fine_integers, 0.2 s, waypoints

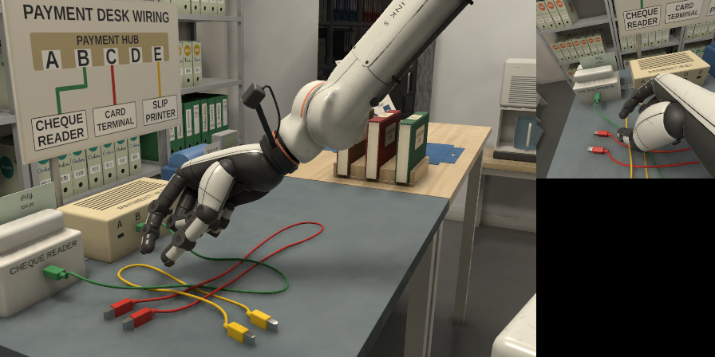R 577 328 933, 4 66 -75, 99 -11 -4, 1, tips 19 59 176, 30 99 178, 9 64 89, -14 61 79, -30 59 72. Base. Camera 21 728 1223, 65 -71 -27, -74 -68 0
57684,32844,93328,-19048,-16833,-6811,135,1861,5878,17569,2996,9855,17799,931,6431,8895,-1426,6125,7916,-3009,5941,7173,0,0,0

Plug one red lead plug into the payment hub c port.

57419,33788,91542,-18903,-17355,-7021,199,1854,5867,17571,2909,9916,17789,927,6440,8897,-1457,6165,7855,-2903,5931,7190,-1,-3,0
